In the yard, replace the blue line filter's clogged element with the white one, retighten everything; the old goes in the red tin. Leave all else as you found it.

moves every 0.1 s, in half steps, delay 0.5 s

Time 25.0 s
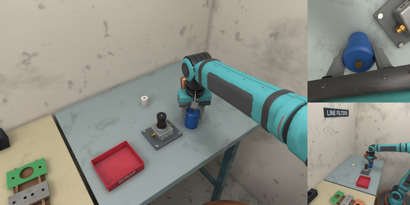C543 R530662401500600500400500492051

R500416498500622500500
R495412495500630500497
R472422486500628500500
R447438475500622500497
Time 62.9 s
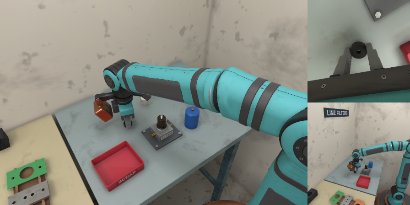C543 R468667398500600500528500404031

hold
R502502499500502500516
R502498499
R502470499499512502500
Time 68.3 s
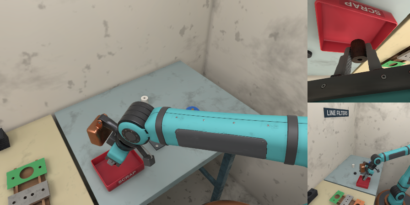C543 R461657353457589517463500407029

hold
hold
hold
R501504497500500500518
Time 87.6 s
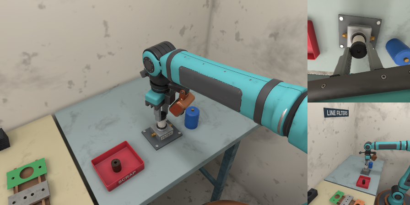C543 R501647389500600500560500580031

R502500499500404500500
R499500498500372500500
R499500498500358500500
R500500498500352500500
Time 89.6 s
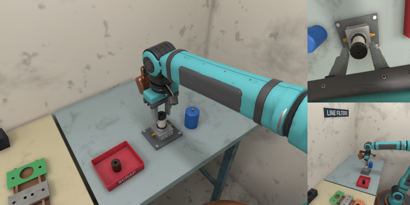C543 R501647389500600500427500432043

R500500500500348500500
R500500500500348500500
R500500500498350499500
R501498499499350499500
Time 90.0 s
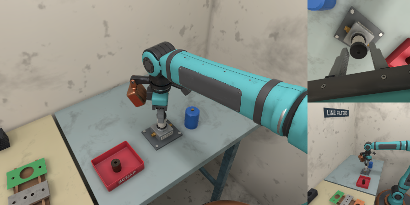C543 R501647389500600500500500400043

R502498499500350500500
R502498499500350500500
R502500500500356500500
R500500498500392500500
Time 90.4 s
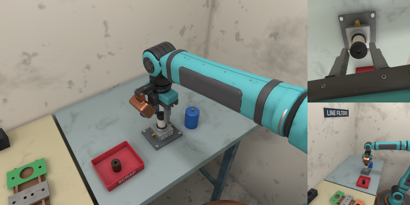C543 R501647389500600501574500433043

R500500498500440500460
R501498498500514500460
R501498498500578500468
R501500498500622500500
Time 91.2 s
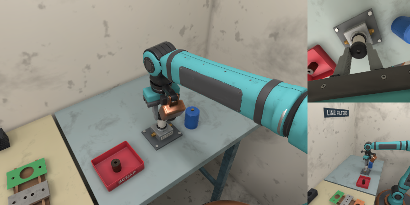C543 R501647389500600500594500534031

R502500499500652500500
R502500499500652500500
R501500498500654500500
R501500498500654500500
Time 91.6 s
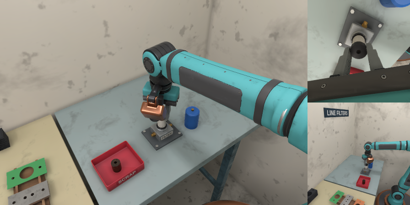C543 R501647389500600500592500460031

R502500499500654500500
R502500498500652500500
R502500498500652500500
R501500497500652500500
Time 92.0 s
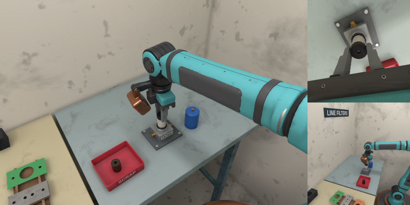C543 R501647389500600500533500405031

R502500499500654500500
R501500499500654500500
R501500498500652500500
R501500498500652500500
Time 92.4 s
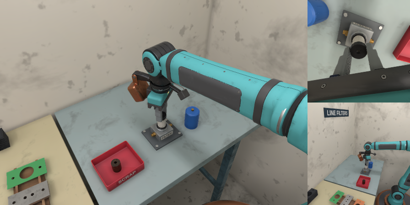C543 R501647389500600500443500418031

R500500498500652500500
R502500498500654500500
R501500498500654500500
R501500497500652500500
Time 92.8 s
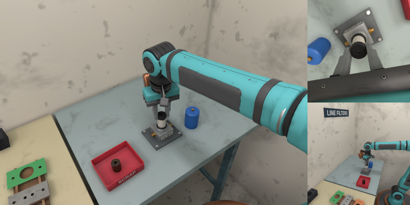C543 R501647389500600500403500478031

R500500497500652500500
R500500497500652500500
R501500498500654500500
R500500498500654500500
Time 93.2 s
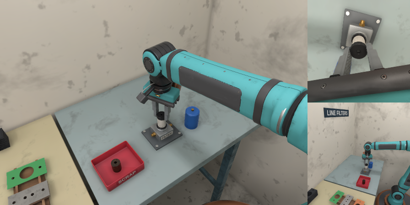C543 R501647389500600500424500565031

R500500498500646500500
R500500498500606500500
hold
R502500499500526500500
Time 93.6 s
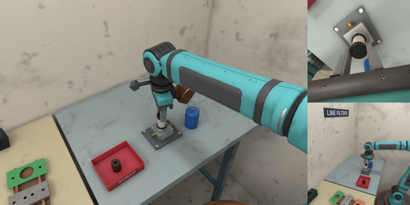C543 R501647389500600500487500599031

hold
hold
hold
R502498499500496500512
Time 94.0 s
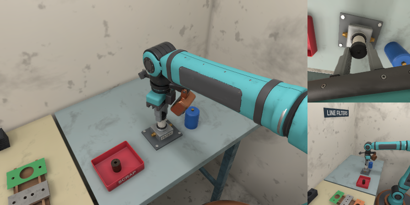C543 R501647389500600500556500583031

R502498499500486500500
R500498500500448500500
R499498498500406500500
R499498498500374500500
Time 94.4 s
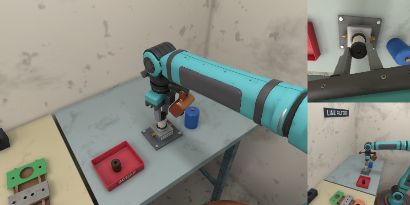C543 R501647389500600500561500579031

R501498497500358500500
R502498499500352500500
R502498500502350500500
R500498500502348500500
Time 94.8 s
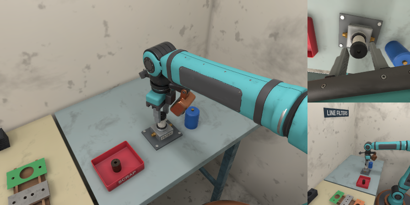C543 R501647389500600500549500587043

R501498498502348501500
R501500498500348500500
R501500499500350500500
R502500499500350500500
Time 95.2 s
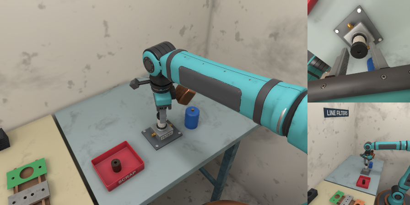C543 R501647389500600500465500594043

R502498499500350500500
R502498500500348500500
R500498500500348502500
R500500498500348502500
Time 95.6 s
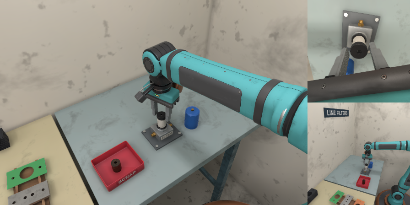C543 R501647389500600500407500538043

R501500498500350500500
R501500498500350500500
R502498499500350500500
R500498500500348500500
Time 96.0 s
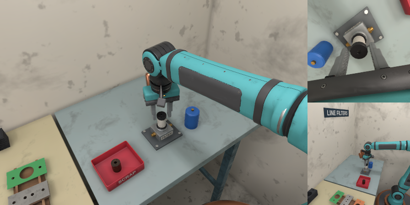C543 R501647389500600500406500467043

R500498500500348500500
R500500500500348500500
R502500498500350500500
R503500499500350500500
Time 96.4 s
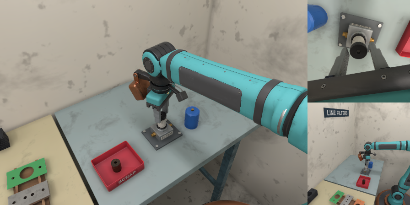C543 R501647389500600500470500405043

R501498498500350500500
R500498500499348499500
R500498500499348498500
R500500500500348500500
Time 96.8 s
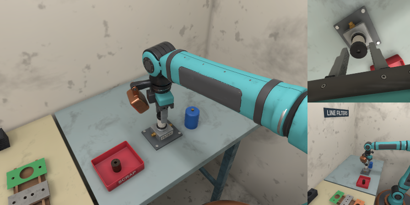C543 R501647389500600500541500409043

R502500498500356500500
R502500498500392500500
R500498498500442500460
R500498500500514500460
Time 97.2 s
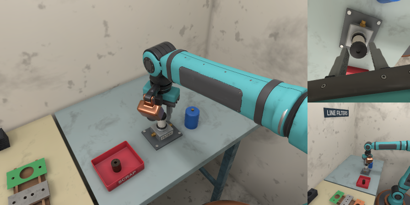C543 R501647389500600500595500468043

R500500500500578500463
R500500500500622500500
R500500500500644500500
R500500500500650500500
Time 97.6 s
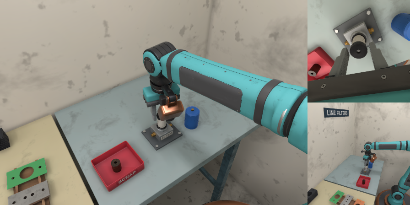C543 R501647389500600500592500538043

R502500500500652500500
R502500499500652500500
R502500499500652500500
R502500499500652500500
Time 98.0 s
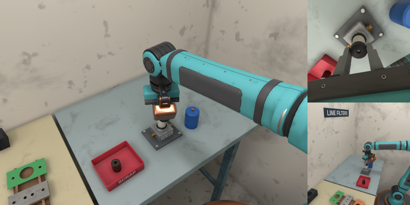C543 R501647389500600500600500491032

R501500498500654500500
R503500499500654500500
R502500499500654500500
R502500498500652500500
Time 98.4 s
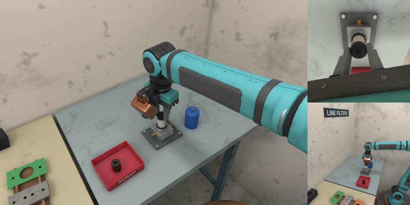C543 R500647389500600500560500420032

R502500498500652500500
R501500497500652500500
R503500498500652500500
R503500497500654500500
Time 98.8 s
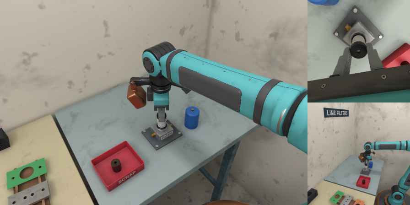C543 R500647389500600500491500400032

R502500497500654500500
R501500496500654500500
R500500496500652500500
R502500498500652500500
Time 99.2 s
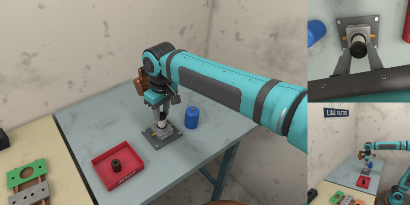C543 R501647389500600500415500448032

R501500498500652500500
R501500497500652500500
R500500497500652500500
R500500497500654500500
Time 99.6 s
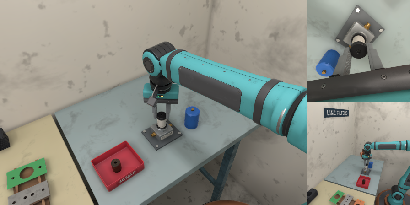C543 R501647390500600500402500519032

R499500497500654500500
R500500498500654500500
R500500498500644500500
R500500498500606500500
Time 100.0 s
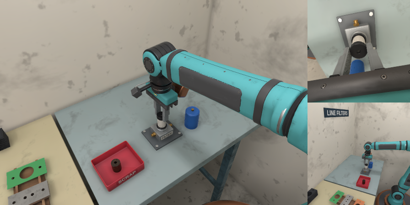C543 R501647389500600500448500585032

R499500498500562500500
hold
hold
hold
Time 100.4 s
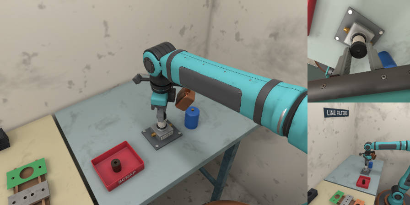C543 R501647389500600500538500593032

hold
R500500500500496500511
R500500500500484500500
R502498499500446500500
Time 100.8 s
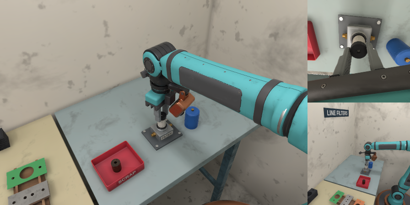C543 R501647389500600500561500579032

R502498499500406500500
R502498499500374500500
R500498500500358500500
R499498498500352500500
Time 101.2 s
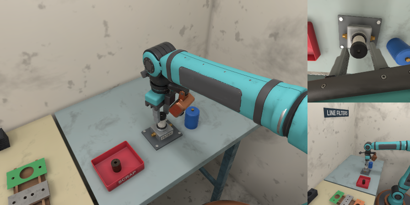C543 R501648389500600500560500580043

R500500498500350500500
R500500498502348500500
R503500499502348501500
R503498499502348501500
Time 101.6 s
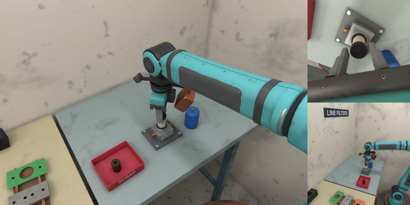C543 R501647389500600500516500599043

R501498499500348500500
R502498499500350500500
R500500500500350500500
R502500500500350500500
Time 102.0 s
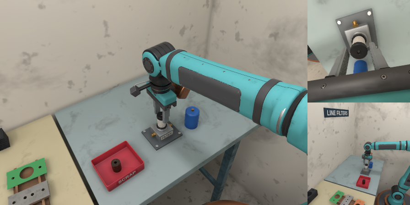C543 R501648389500600500438500579043

R500500498500348500500
R500498498500348500500
R501498498500348500500
R501498498499350502500
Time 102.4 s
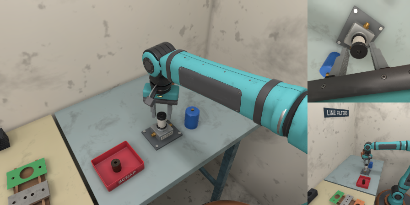C543 R501647389500600500400500497043

R502500499498350501500
R502500499500350500500
R502500499500348500500
R500498500500348500500
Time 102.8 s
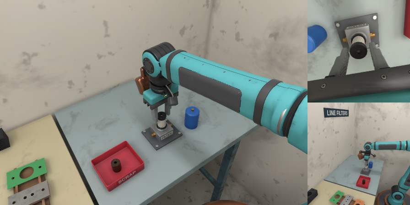C543 R501648389500600500427500432043

R500498500500348500500
R500498500500350500500
R501500498500350500500
R501500499500350500500
